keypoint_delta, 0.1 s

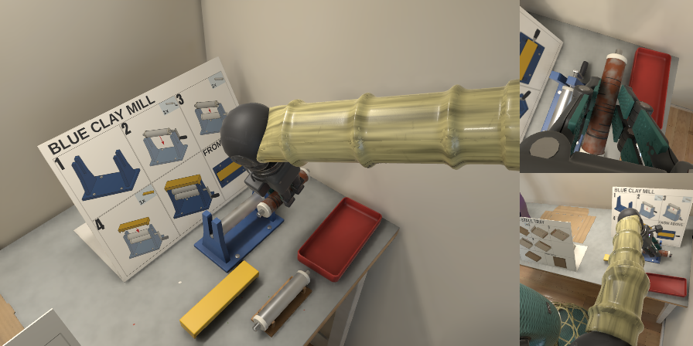R 45 555 541, 25 88 41, 77 8 -64, 27. Base. Camera 710, 0 69 72, 100 0 0

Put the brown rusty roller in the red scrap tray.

R548517498526504478485498512 B500500500
